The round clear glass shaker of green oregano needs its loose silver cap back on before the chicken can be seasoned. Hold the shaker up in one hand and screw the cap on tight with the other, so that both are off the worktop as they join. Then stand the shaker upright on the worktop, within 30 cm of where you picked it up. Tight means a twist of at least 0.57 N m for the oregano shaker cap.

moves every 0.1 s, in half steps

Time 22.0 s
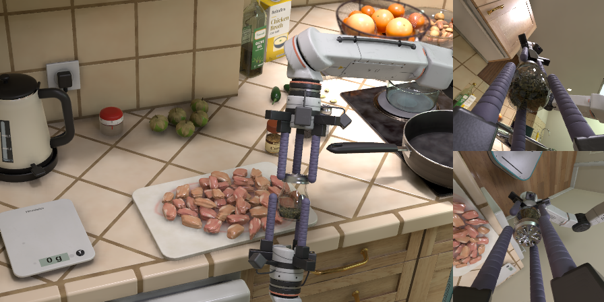C534 R546722552495585447582473449054e643689610 L546728549505415553547456424066e515746428

R500510490
R500510490
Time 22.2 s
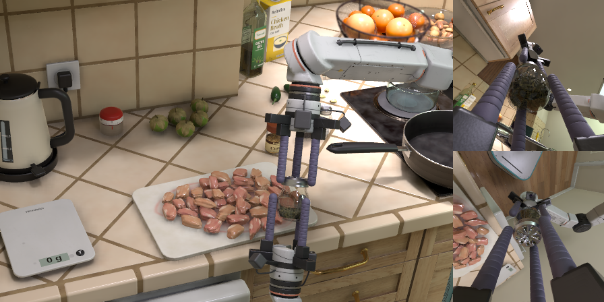C534 R546724552494585447582473449054e643689610 L546728549505415553547456424066e515746428

R500508490
R500506492500504498500 L502496498500496502500
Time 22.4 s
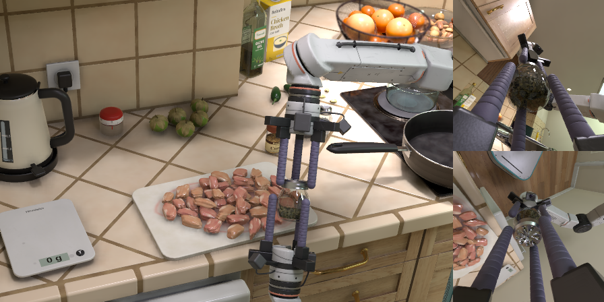C534 R546724551495585447581473448054e642689610 L546728549506415553548456424066e515746428

R501504494497524486500 L502496498500482510500
R503502493496546472500 L504494497502464522500
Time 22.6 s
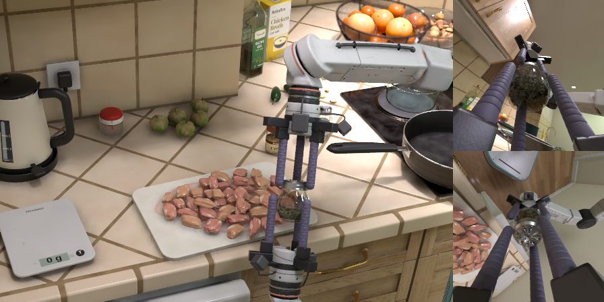C534 R546725551494585447572467439054e643689610 L546729549506416553557459429066e515746427

R501502494496562462500 L502492500504452530500
R501502494495570456500 L502492500505448534500
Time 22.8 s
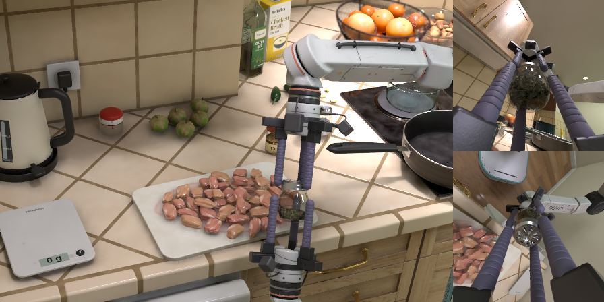C534 R546725551495585448549457425054e643687610 L546729549506416553574468441066e515746427

R501500494495572456500e500496500 L502492500505446534500
R501500494495572456500 L502492498505444534500
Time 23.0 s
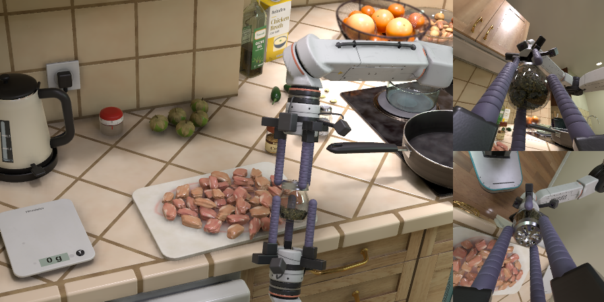C534 R546725551495585448527451417054e643687610 L546729549506416554585476453066e515746427

R501502494493574456500 L502492498505444534500e500496508
R501500496493574456500 L502492498505444534500
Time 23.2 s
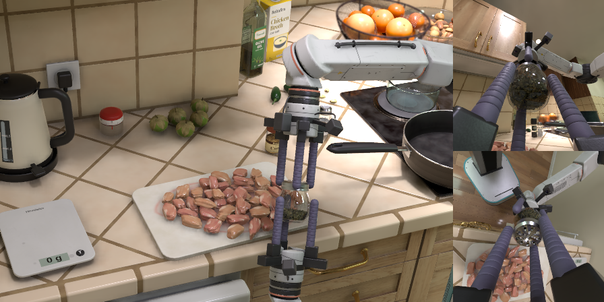C534 R546725551495585448495447415054e643685610 L546729549506416554595489472066e515746427

R501500496495574456500 L502492500507444533500
R501500496495574456500 L500492498507446533500
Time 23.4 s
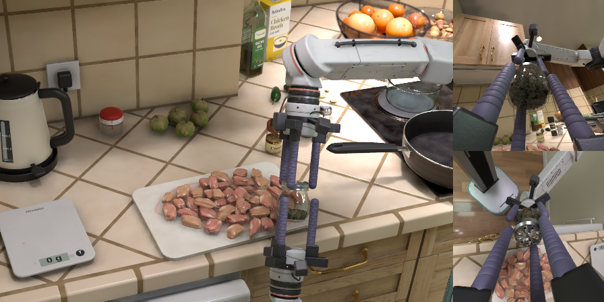C534 R546725551495585448456451425054e643684610 L546728549506416553600506498066e515746428

R501500496495574456500e502496500 L500494498505446534500
R501502496495574456500 L502494498505444534500
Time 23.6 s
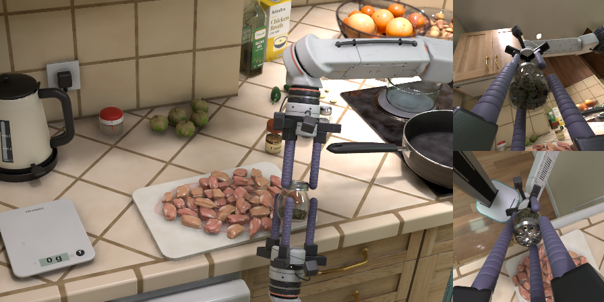C534 R546725551495585447429460442054e643683610 L546728549506416554596519519066e515746427

R501502496495572454500 L502494498505444534500e500496508
R501500496495572454500 L502494498505446534500
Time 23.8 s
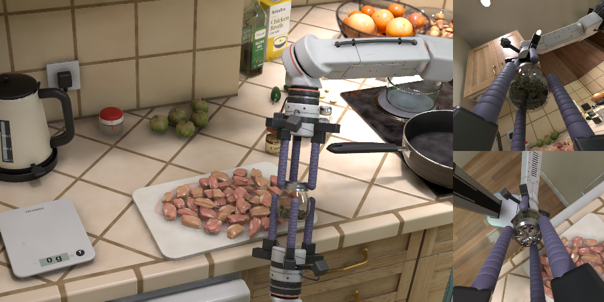C534 R546725551495585447414469459054e643682610 L546728549505416554590528534066e515745428

R503500495495572456500 L502494498505446534500
R503500495495572456500 L502494498505446534500
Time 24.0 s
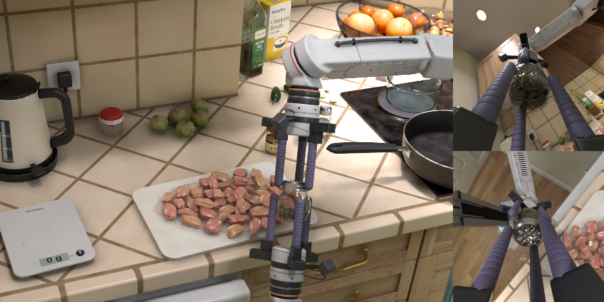C534 R546725551495585447401488491054e644680609 L546728549506416554572541556066e514745428

R503500495496568458500e498492498 L502494498506450531500
R501500496495558464500 L500494498506458527500
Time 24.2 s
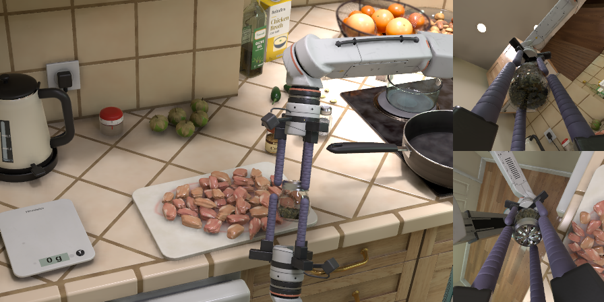C534 R546725551495585448400499509054e644679609 L546728549506416553561545565066e515745428

R501500496496544472500 L500496498504466522500
R501500496496528482500 L500496498503476514500
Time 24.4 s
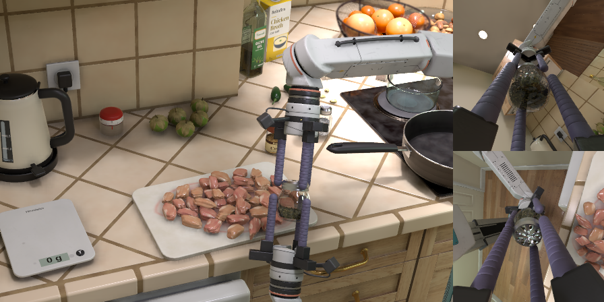C534 R546725551495585447403508523054e644678609 L546728549506415553551548571066e515745428

hold
R501500496498512492500
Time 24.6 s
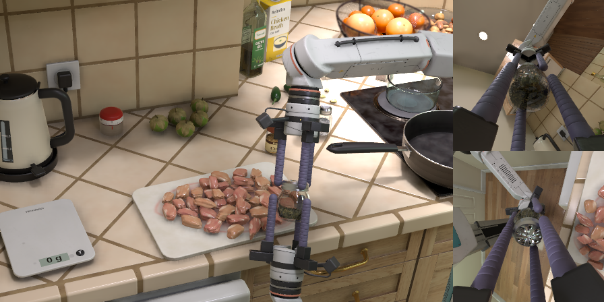C534 R546725551495585447404511526054e644678609 L546728549505415553548549573066e515745428

L502496498
hold
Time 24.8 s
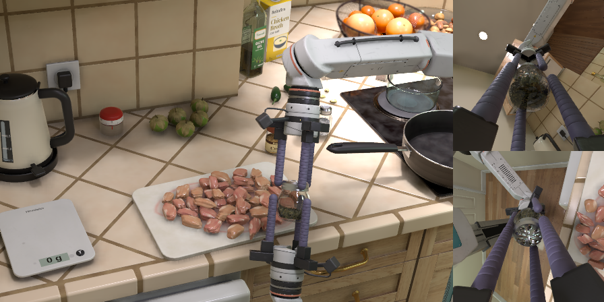C534 R546725551495585447404511527054e644678609 L546728549505415553548549573066e515745428

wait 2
L502494498
hold
L500494498
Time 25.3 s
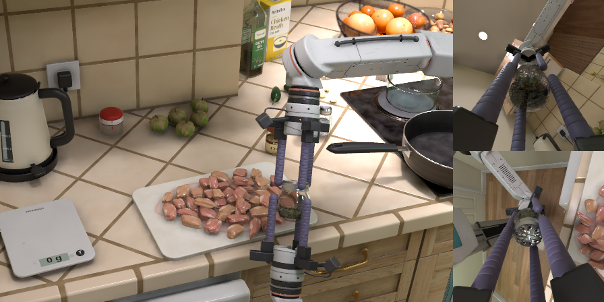C534 R546725551495584447404511527053e644678609 L546728549505415553548549573066e515745428

hold
hold
L502494498501494504530
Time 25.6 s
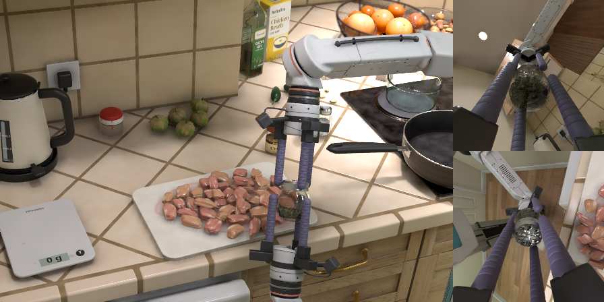C534 R546725551495584447404511527053e644678609 L546728549505415553548549573066e515745428

hold
hold
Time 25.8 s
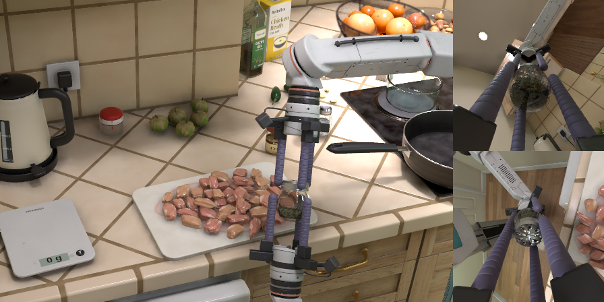C534 R546725551495584447405512529053e644678609 L546728549505415553547549573077e515745428

L502498498501496504500
L502500498
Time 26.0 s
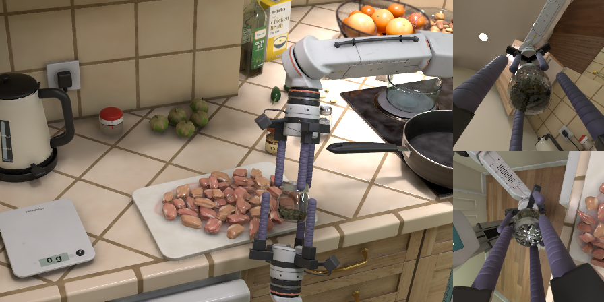C534 R546726551495585447405513529053e644678609 L546727549505415553546549574096e514745428

R501482506
R504462518
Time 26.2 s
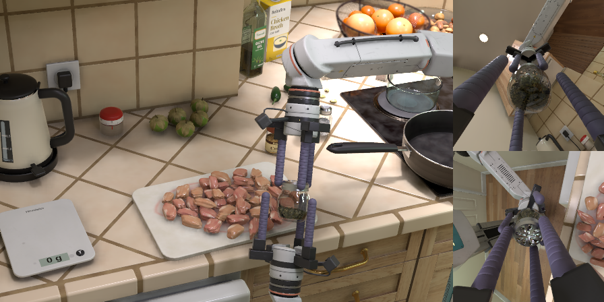C534 R546725551495585447405513529053e644678609 L546728549506415553545549574096e515745428

R502450540502500502500
R501448565504500501500
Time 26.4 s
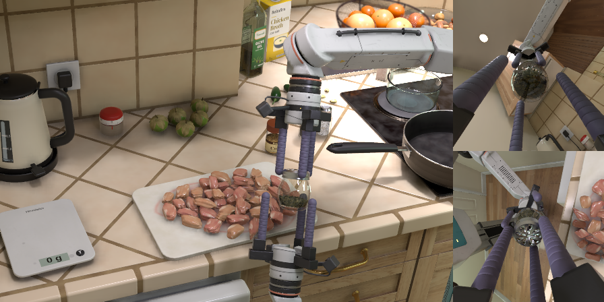C534 R546719556494585448405512530053e646676608 L546728549506415553545550574096e515745428

R493478579508500498500e492496500
R485524587512500498500e486508503
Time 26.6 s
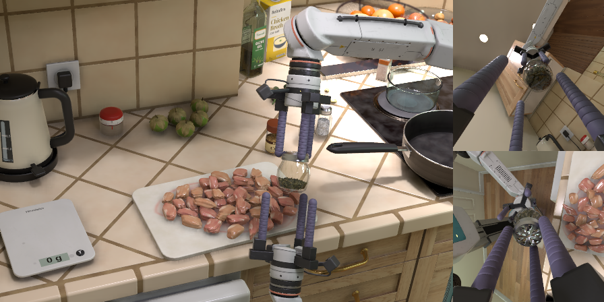C534 R546716565495586450405512530053e646676608 L546728549506415553545550574096e515745428

R481550589514500497500
R479554590516500499500
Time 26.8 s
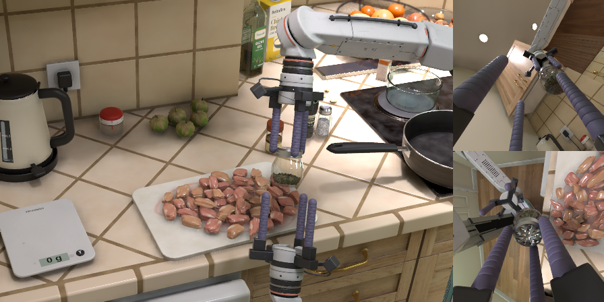C534 R543722575496589454405512531053e644677609 L546728549506415553545550574096e515745428

R479552590516500499500
R480548592516500499500
